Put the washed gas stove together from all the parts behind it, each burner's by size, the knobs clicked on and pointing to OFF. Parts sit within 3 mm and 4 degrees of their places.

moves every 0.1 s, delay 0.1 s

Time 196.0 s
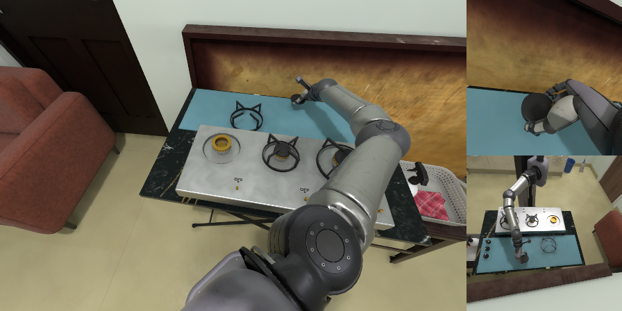C555 R569627415459586530559500580039t512504605i512574605m505537555r492534550e577574309 E460555

R454479461500480500500e520503473
R454482461500480500500t501520499m500501499r500501499
R454484460500480500500
R453485460500480500500
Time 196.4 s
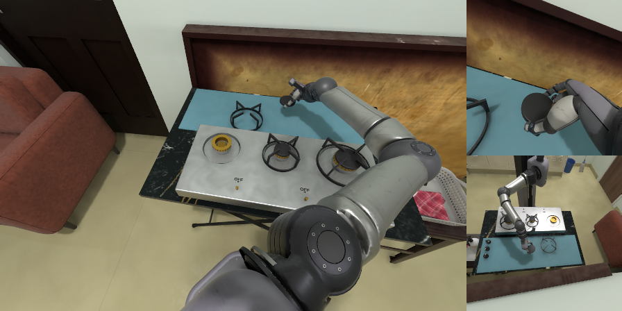C555 R553619401453586520539500592039t512504605i512574605m505537554r491535548e585575298 E460555

R452487460500480500500
R452488460499480500500
R452489461499480500500
R452489460499480500500
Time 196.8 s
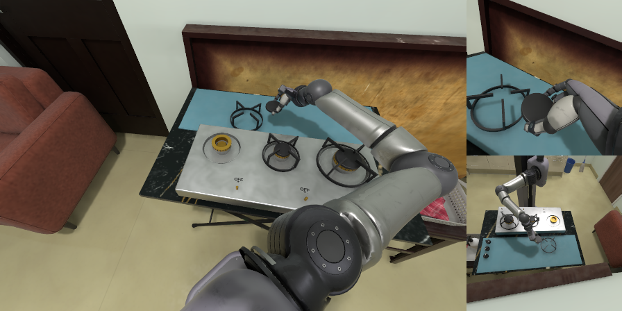C555 R536614387450586509516499599039t512504605i512574605m505537553r491536548e589576292 E460555

R452490460499480501500
R452490460500480501500
R452491461500480500500
R452492461500480500500
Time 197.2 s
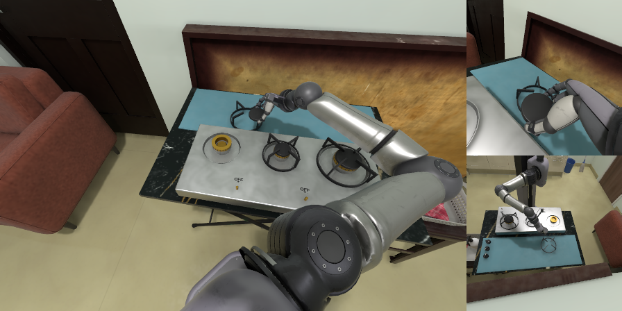C555 R519611372449586496491500600039t512504605i512574605m505537553r491536548e589577291 E460555

R452493460499480500500
R453494461499481500500
R457496464500482500500
R462498469500485500500
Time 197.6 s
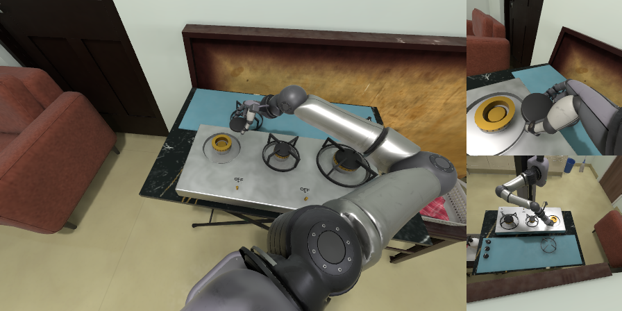C555 R502608358452586483467500595039t512504605i512574605m505537553r491536548e588576294 E460555

R471501476500488500500
R480502483500492500500
R489502491500495501500
hold
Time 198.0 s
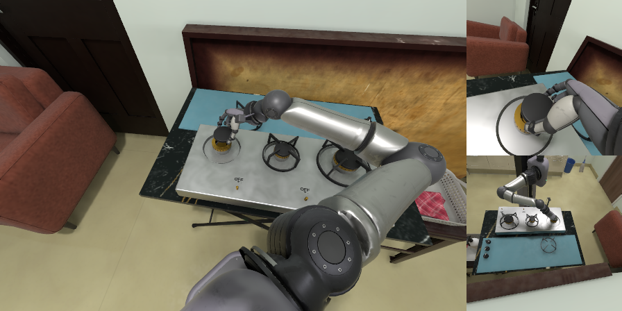C555 R491609348455586476453500588039t512504605i512574605m505537553r491536548e586575298 E460555

hold
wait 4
R500500500
hold
hold
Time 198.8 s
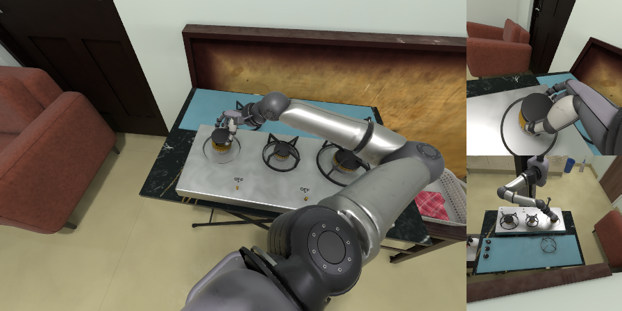C555 R490609347455586475451499587039t512504605i512574605m505537553r491536548e585575299 E460555

hold
R498502499499500499500
R498505499
R498508500
R499510500
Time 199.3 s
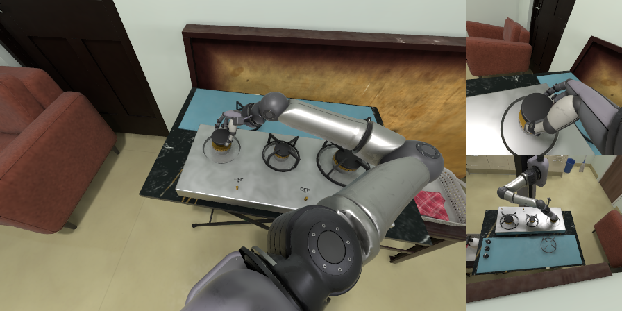C555 R490610347456586474451501587039t512504605i512574605m505537553r491536548e585575299 E460555

R499510500
R499509499
R499507499
R500505499
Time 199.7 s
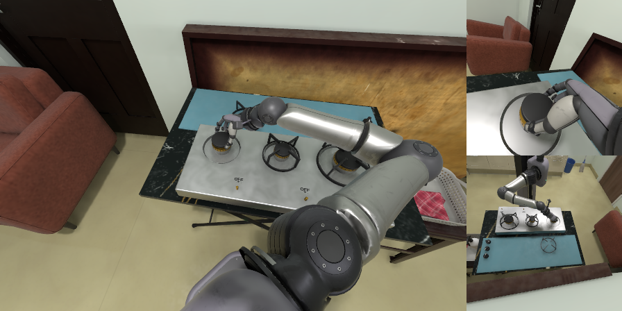C555 R489614347456586474451501587039t512504605i512574605m505537553r491536548e585575299 E460555

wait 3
Rt500516500i501485500
Rt500505500i500495500
R499499500t500499500i500501500
Rt500498500i500502500
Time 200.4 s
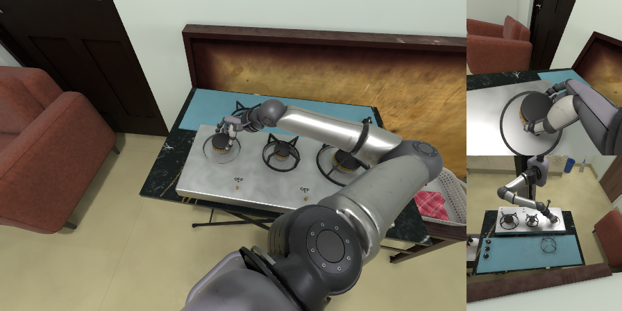C555 R490615347456586474451501587040t512503605i512575605m505537553r491536548e585575299 E460555

Rt500497500i500503500
R499498499t500496500i500504500
R499493499t500494500i500506500m500499504r500499503
R499486499t500496500m500500505r500499504
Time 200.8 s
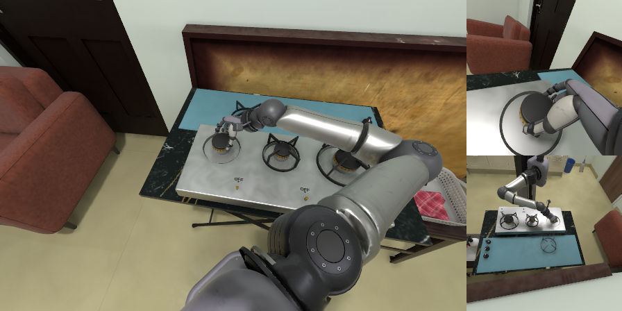C555 R490615347456586474451501587045t512500605i512578605m505537553r491536548e585575299 E460555

R500474501m500500505r500499505
R501467506500500499500m500500505r500499505
R505469522501499496500m500499504
R509478538501498492500
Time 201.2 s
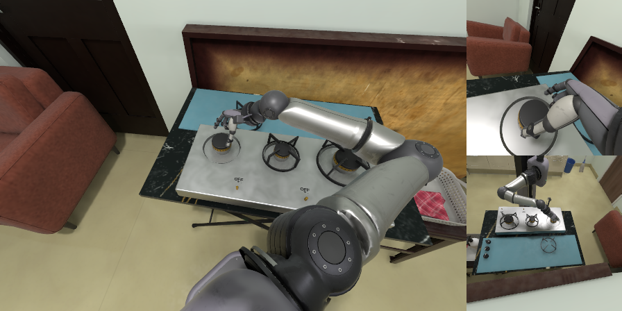C555 R490607348456586474451501587051t512496605i512583605m505537559r492534553e585575300 E460555

R512491550501497490500m500500502r500500501
R513501555502496490500r500500501
R514509556502496490500
R514513556503497490500
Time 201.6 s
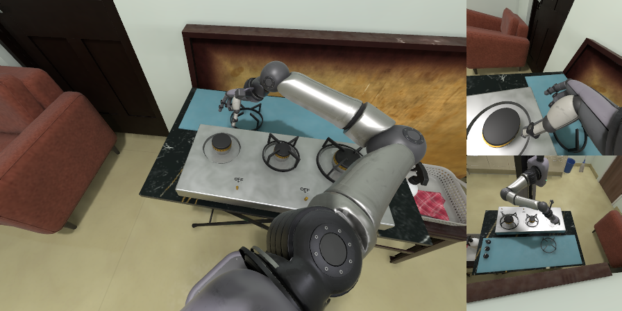C555 R494603364466590474448505585051t512496605i512583605m505536562r492534555e579572308 E460555

R514516555503497489500
R514518554503497489500
R513519553503497489500
R513520552503497490500
